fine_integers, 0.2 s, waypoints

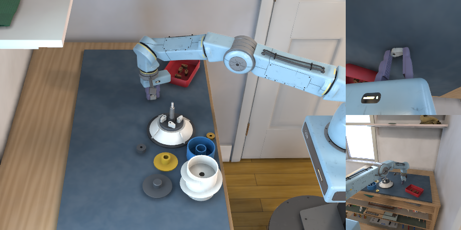R 729 -237 28, -4 9 -100, 94 35 0, 25. Base. Camera 732 1052 1158, -5 -72 -69, -100 4 4
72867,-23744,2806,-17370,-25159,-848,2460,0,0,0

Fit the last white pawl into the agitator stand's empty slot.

72868,-23743,3206,-17360,-25164,-838,0,-7,-1,0
